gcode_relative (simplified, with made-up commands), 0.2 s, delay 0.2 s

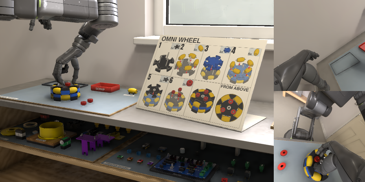R 443 -103 83, -1 -1 -100, -82 57 0, 31, tips 15 24 124, 24 69 125, 6 70 125, -10 40 66, -22 39 59. L 589 163 284, 0 0 -100, -100 0 0, 96, tips 15 12 123, 21 -106 124, 4 -106 125, -13 -107 122, -28 -104 102. Base. Camera -662 -1024 361, 86 47 -22, 48 -88 -1

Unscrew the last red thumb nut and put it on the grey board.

T1 G91 G1 X-0.4 Y0.3 Z-0.8 A-0.1 B0.0 C-18.1 S30.6
T2 G91 G1 X-0.2 Y-0.4 Z0.2
